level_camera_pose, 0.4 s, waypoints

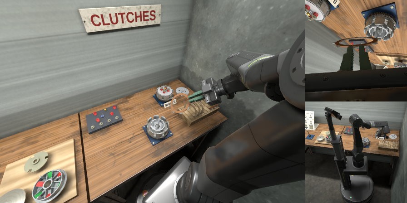R 193 387 406, -66 71 26, -1 34 -94, 11. Base. Head 50 45. Camera 1476, 0 71 71, 100 0 0
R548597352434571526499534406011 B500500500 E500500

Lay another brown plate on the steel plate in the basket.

R534612343413542524481516403000
